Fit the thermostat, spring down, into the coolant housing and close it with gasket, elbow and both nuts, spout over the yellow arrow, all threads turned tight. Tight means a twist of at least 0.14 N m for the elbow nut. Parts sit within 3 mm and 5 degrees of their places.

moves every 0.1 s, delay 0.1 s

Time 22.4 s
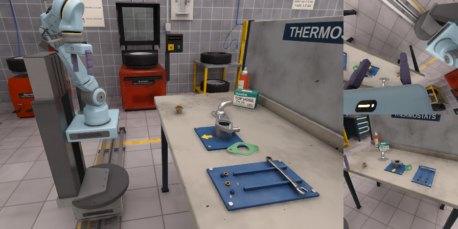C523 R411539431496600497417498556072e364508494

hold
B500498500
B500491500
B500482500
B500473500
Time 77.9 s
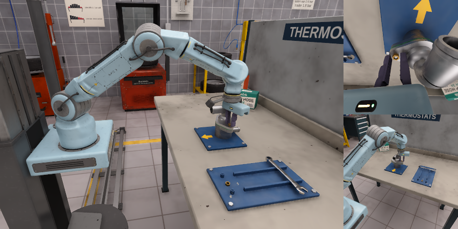C523 R556592432500600500435500576020e480513419

R497500496500447500500
R499500495500448500500
R500500496500448500500
R500500496500450500500
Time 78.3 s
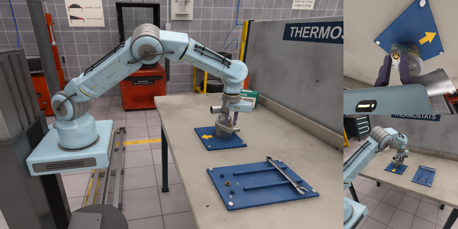C523 R555592430500600500400500506020e480515413

R501500496501449500500e501509484
R502500496501448500500e502518473
R503501496500449499500e503524470
R503500498500460499500e503518481
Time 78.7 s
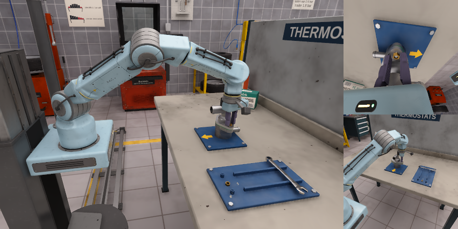C523 R555592428500600500425500434020e481521403

R503499501500474500480
R502500502500487500500
hold
hold
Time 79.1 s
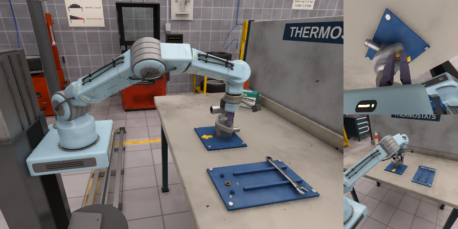C523 R556592428500600500452500412013e481524402

R500501500500504500500
R499501501500523501500e499489513
R498502502500543501500e497477528
R498501502500552500500e497478530
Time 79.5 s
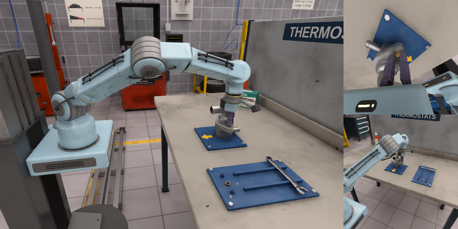C523 R556592429500600500433500426012e481519407

R499501503500552500500
R499501503500551501500
R500501503500551501500
R500501503499551501500
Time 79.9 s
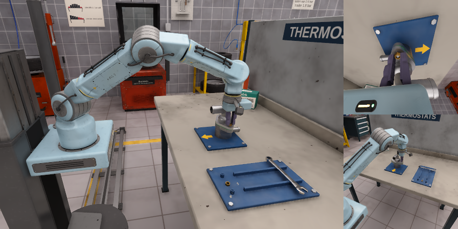C523 R556592429500600501401500486012e480515413

R501502503500553501500
R501502503500554501500
R502502502500552501500
R502502502500553501500
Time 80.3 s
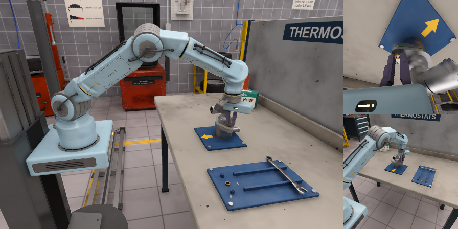C523 R556592431500600500427500568012e480513421

R502502502500554501500
R502502501500553501500e503501511
R502502501500554501500
R503502500500556501500
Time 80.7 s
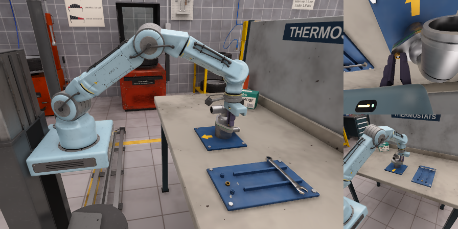C523 R557592431501600500489500599012e480512425

R502502500501555501500
R502502499501556501500
R502502499501556501500
R501502498500556501500
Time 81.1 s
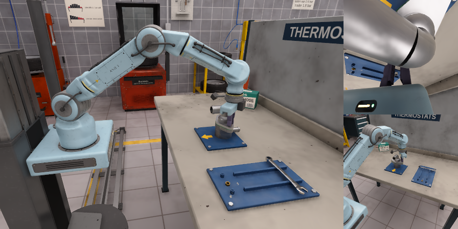C523 R558592431501600500575500566012e481513433

R501502499500550501500
R500502499501537501500
R500502500501522501500e501501501
R500502500500510501500
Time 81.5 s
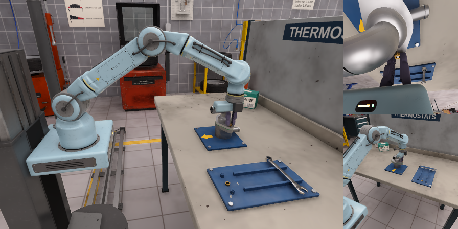C523 R559592430500600500599500510012e482513436

R500502501
hold
hold
R500502501500499500510
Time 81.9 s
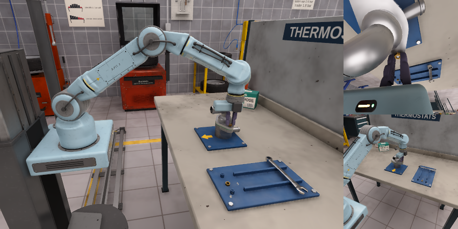C523 R559592429500600500600500501012e482513436

R500502501500499500508
hold
hold
R500500501500491500500
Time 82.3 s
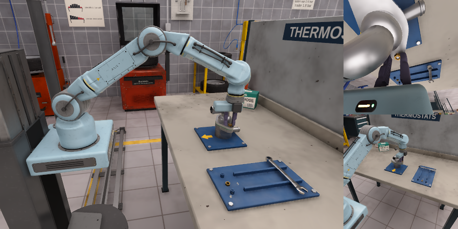C523 R559592430500600499600500502020e482513436

R501500503500469500500
R502500504500452500500
R500500504500444500500
R498500503500444500500
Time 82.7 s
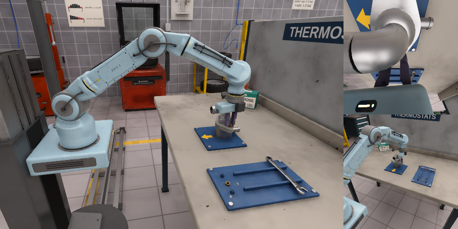C523 R559592431500600500580500560020e482514433

R496499503500445500500
R496500502500444500500
R496500501501444499500
R496500500501445499500
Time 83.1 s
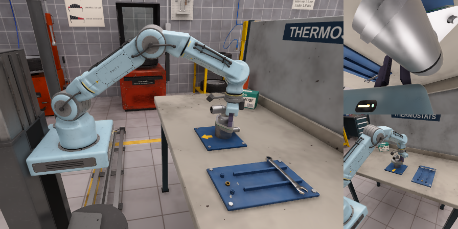C523 R557592432500600500507500600020e481513427

R495500499500446500500e497500483
R495500499499446500500
R496500497500446499500
R497500497500447499500
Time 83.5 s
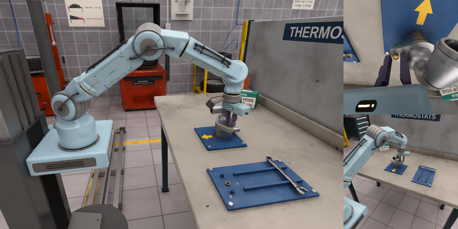C523 R556592432500600500440500580020e480513422

R498500496500447500500
R499500496500448500500
R499500495500449500500
R500500495500449500500
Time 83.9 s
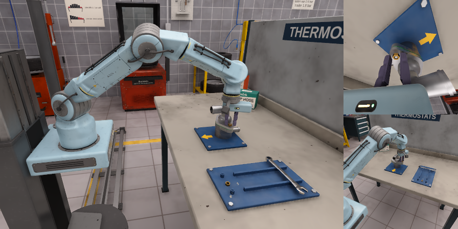C523 R555592430500600500401500512020e480513416

R501500496500450500500
R501500496501450500500e501508485
R502500497501451500500e502515477
R503500497500457499500e503516477
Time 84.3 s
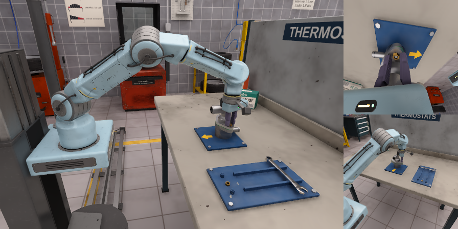C523 R555592428499600500426500433020e480518408

R504500500500468499500
R502500502500481500480
R501500502500492500500
hold
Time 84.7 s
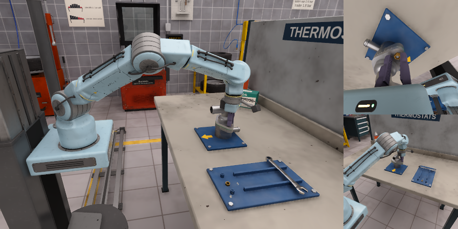C523 R556592428500600500451500413016e481520405

hold
hold
hold
R500500500500512500500e500496507
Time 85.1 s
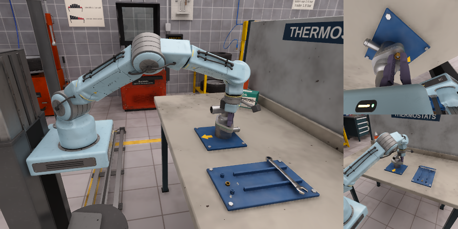C523 R556592428500600500451500413012e481520405

R499501501500532500500e498488518
R499500502500546500500
R499500502500551501500
R499501502500552501500
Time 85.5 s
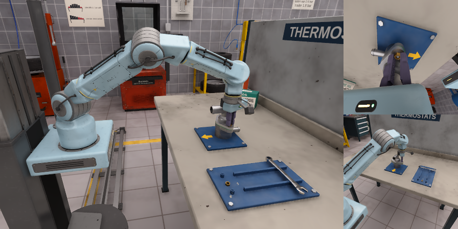C523 R556592429500600500410500456012e480516411

R500501502500551500500
R500501503499551500500
R500501503499552501500
R501501503500553501500
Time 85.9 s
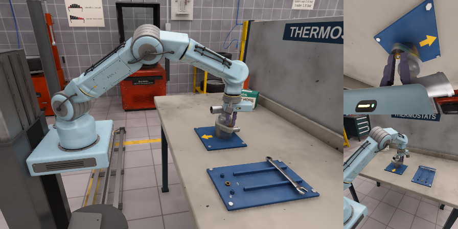C523 R556592430500600500405500532012e480514417

R501501502500553501500
R502501502500553501500
R502501502500553501500
R502501501500553501500e502500510
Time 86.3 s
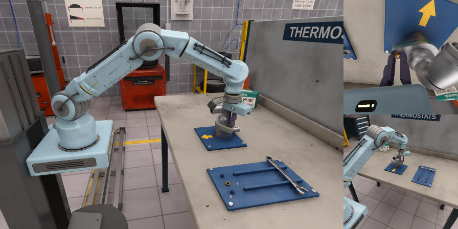C523 R557592431500600500458500591012e480513423

R502501501500554501500
R502501500500554501500
R502501500500556501500
R502501499500555501500
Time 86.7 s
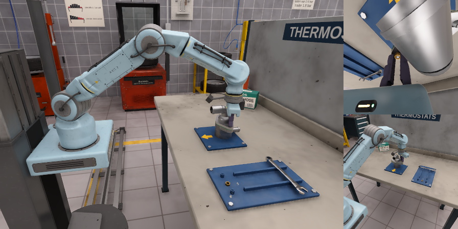C523 R558592431501600500529500596012e481512427

R502501499500556501500
R501501499500556501500
R501502499500555501500
R500502499501546501500
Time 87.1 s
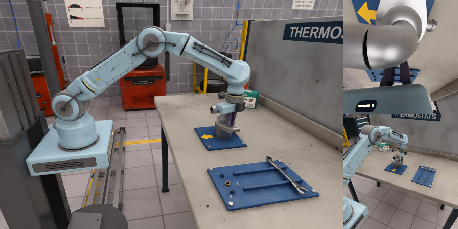C523 R559592430500600499595500532012e482513435

R500501500501532500500
R500501500500518500500
hold
hold
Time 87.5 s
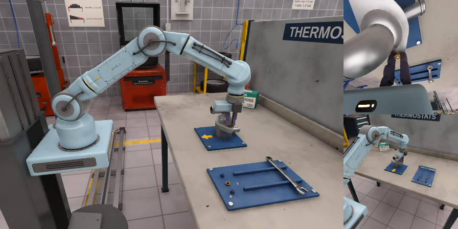C523 R559592429500600499600500501012e482513437

R500501501500499500510
R500501502500499500508
hold
hold
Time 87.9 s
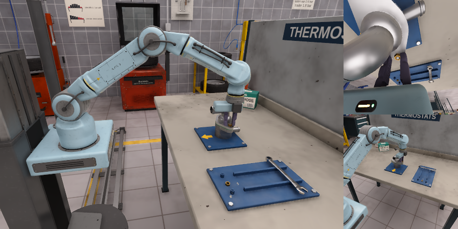C523 R559592430500600499600500501020e482513437

hold
R500500501500483500500
R502500503500460500500
R501500503500447500500e500501483
R499500504500444500500
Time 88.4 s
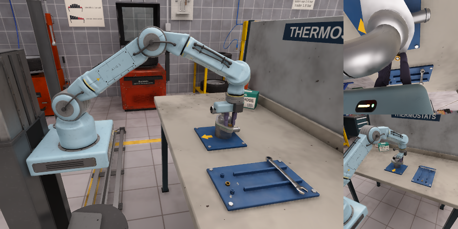C523 R559593431500600500592500540020e482514433

R497499503500444500500
R496500503500443500500
R496500501500444500500
R496500501501445499500
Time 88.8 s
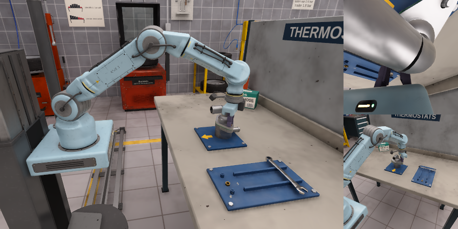C523 R558593432500600500531500595020e481513427

R496500500501444499500
R495500498500445500500
R496500498499445500500
R497500498500447499500
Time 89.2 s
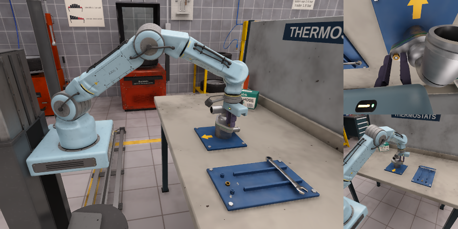C523 R556592432500600500459500591020e480513423

R497500496500447499500
R497500495500447500500
R498500496500448500500e499505483
R500500496500449500500
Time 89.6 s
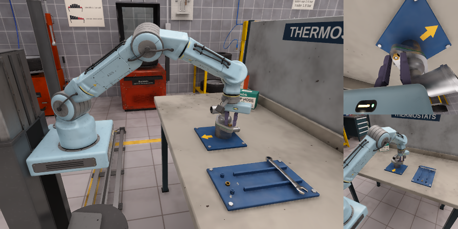C523 R555593430500600500403500524020e480514415

R501500495500449500500
R501500496500449500500
R501500496501450500500e501508485
R502500497501453499500e502514477
